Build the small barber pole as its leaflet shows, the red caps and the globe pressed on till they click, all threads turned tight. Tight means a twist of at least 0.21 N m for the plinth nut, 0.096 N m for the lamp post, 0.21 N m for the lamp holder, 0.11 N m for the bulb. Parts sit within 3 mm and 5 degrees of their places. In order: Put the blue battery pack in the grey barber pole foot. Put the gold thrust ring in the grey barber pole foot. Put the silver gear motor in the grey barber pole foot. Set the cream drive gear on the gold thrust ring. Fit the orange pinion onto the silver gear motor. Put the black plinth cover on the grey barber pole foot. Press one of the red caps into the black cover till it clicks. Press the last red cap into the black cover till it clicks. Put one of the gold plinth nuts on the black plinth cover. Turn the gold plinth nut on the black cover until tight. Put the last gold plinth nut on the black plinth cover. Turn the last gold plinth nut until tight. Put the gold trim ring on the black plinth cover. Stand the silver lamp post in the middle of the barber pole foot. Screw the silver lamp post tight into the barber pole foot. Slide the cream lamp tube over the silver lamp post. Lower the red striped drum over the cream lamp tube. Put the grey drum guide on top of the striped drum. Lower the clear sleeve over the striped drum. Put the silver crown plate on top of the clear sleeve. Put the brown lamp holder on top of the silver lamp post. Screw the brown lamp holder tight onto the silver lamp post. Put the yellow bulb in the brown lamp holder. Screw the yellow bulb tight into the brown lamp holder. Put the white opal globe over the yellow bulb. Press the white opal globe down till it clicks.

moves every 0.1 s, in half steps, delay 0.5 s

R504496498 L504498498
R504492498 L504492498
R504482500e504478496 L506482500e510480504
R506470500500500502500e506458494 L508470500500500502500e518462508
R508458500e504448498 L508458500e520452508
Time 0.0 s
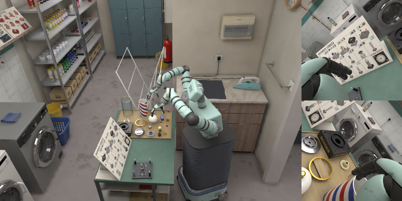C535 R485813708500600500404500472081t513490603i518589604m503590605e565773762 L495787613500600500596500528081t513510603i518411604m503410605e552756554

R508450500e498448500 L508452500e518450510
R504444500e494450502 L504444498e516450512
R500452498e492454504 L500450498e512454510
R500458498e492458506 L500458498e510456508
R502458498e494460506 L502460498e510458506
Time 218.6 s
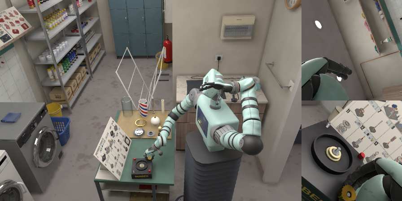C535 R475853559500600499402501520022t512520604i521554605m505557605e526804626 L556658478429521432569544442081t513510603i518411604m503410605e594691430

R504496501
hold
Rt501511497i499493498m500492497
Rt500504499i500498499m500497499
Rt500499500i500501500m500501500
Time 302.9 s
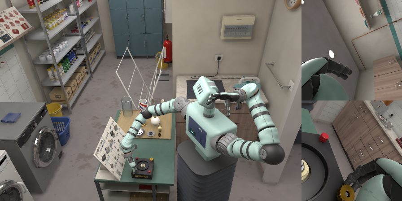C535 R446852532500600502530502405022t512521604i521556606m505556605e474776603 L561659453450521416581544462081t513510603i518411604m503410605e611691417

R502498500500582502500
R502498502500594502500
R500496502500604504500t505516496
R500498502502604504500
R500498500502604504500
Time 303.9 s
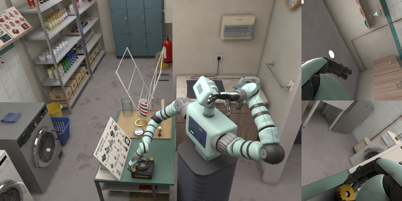C535 R446852532501600500403501476022t513521604i520556606m505556605e492795610 L561658453450521416581544462081t513510603i518411604m503410605e611691417

R502498500504584500500
R504498500504544500500
hold
hold
hold
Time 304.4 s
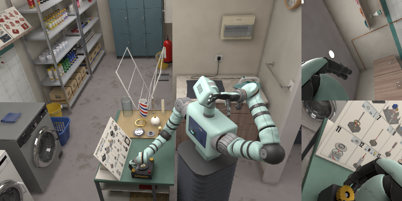C535 R445852532500600499426501568022t513520605i520555606m505555605e507813580 L561658453450521416581544462081t513510603i518411604m503410605e611691417

Rt501509498i499494499m500497499
Rt500501500i500499500m500499500
Rt499499500i500501500m500501500
Rt500498500i500501500m500502500
Rt500498500i500502500m500502500
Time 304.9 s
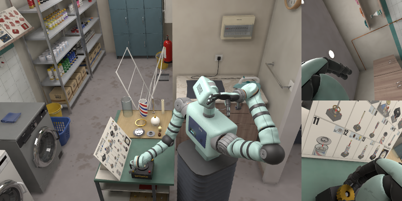C535 R446852532500600500449500586022t513521605i520556606m505556605e511812565 L561658453450521416581544462081t513510603i518411604m503410605e611691417

Rt500497500i500502500m500503500
Rt500497500i499503500m500503500
Rt500498500m500502500
Ri500502499
Rt500501500
R500498502500498500500
R500498502500494500500
R500496502500474500500
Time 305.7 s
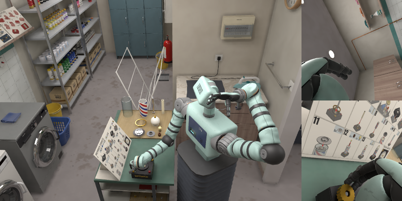C535 R446852532500600501449499586031t513517605i520560606m505560605e511812564 L561658453450521416581544462081t513510603i518411604m503410605e611691417

R498496502500436500500i500499500e477502589
R498496502500406500500
R502498504498396498500
R502498504498396498500e441450633
R502500504498396498500
R502498502498394496500
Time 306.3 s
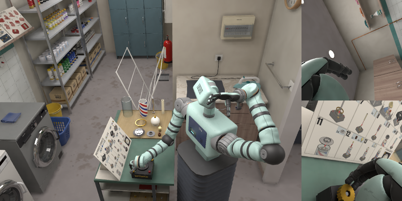C535 R446852532500600501441499581031t513517605i520562605m505561605e511813568 L561659453450521416581544462081t513510603i518411604m503410605e611691417

R502496500498394496500
R500496500498394498500e445406561
R500496500498394498500
R500494502498402496500
R498494502496418496500
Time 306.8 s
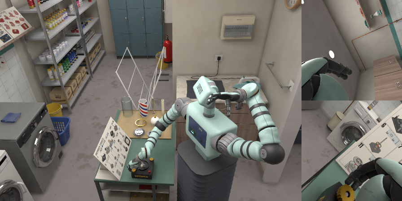C535 R446852532499600501400499501031t513517605i520561605m505561605e497804601 L561658454450521416581544462081t513510603i518411604m503410605e611691417

R498494502496430498500
R496494502500432500500m501500500
R494494502500430500500e487498477
R498494498498428498500
R502494498498418498500
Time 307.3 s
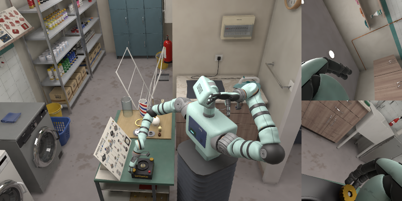C535 R447852532500600502444502417031t513517605i520561605m505561605e482780615 L561658454450521416581544462081t513510603i518411604m503410605e611691417

R500494498500406498500
R500496498500422498500
R500496498500462500500
hold
hold
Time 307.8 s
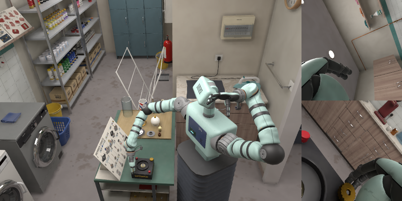C535 R446852533500600501508501400031t513517605i520561605m506561605e475773609 L561659453450521416581544462081t513510603i518411604m503410605e611691417

R502496502500500500500
hold
hold
Rt500506500i500495500m500495500
hold
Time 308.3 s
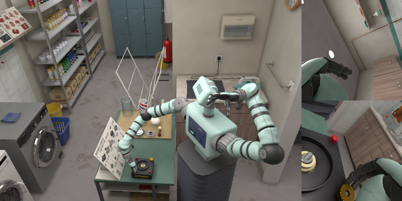C535 R445852532500600500557500418031t513517605i520561605m506561605e473777599 L561659453450521416581544462081t513510603i518411604m503410605e611691417

R502496500500502500500i500495500m500495500
R502496500500506500500t500503499i500499500m500498499
R502496500500510500500t500510497i499496499m499496498
R502496500500518500500t501516495i499494498m499494497
R502498502500550500500t501517495i499493498m499493497
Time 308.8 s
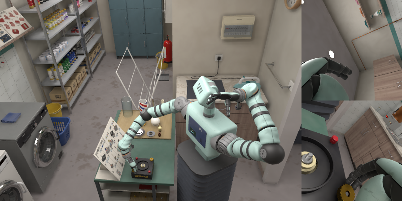C535 R446852532500600500557500418029t513518605i520560605m506560605e473777598 L561658454450521416581544462081t513510603i518411604m503410605e611691417

R502498502500582502500t502517495i499492498m500493498
R502496500500586502500
R502496500500578500500e495460528
R502498500500572500500e501478522
R504498498498572500500e530532530
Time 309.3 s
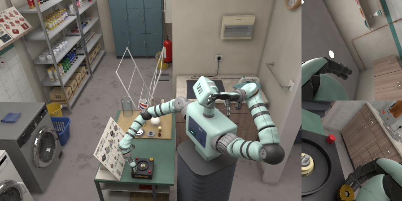C535 R446852532500600501550500413023t512521604i520557605m505557605e474776600 L561658453450521416581544462081t513510603i518411604m503410605e611691417

R504498498498574500500
R502498500500582502500e559584515
R502498498500594504500
R500496500502602504500t505516496
R500496500502604502500
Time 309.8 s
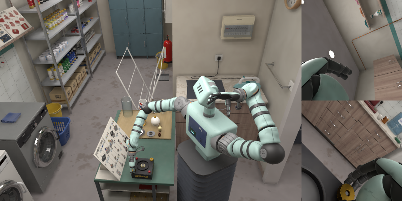C535 R446852533500600502478502402022t512522604i521557605m505557605e475770611 L561658454450521416581544462081t513510603i518411604m503410605e611691417

R500498498502604502500
R500498498502604502500
R500498500502604502500
R500496500504604502500e553554375
R500498500504604500500e541532368
